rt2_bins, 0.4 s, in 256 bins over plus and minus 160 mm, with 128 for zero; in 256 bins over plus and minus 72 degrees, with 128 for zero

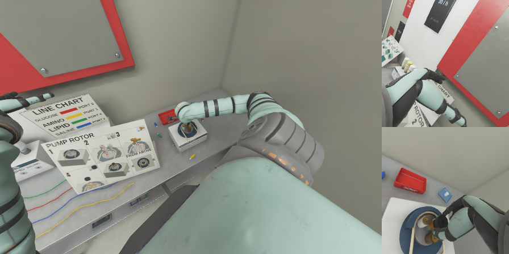R 403 -379 159, 1 1 -100, 58 -81 0, 21, tips 13 16 104, 13 62 105, 5 36 62. L 508 46 522, 62 -75 -22, -76 -65 8, 81, tips 13 10 103, 18 -89 104, 3 -89 105. Base. Head -45 52. Camera 47 -54 724, 44 -44 -79, -71 -71 0

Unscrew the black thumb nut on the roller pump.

0 127 128 128 128 128 119 189 128 128 128 128 128 128 128 128 128 128 128 128 128 128 128 0 128 128 128 128 128 128 128 128 128 128 128 128 128 128
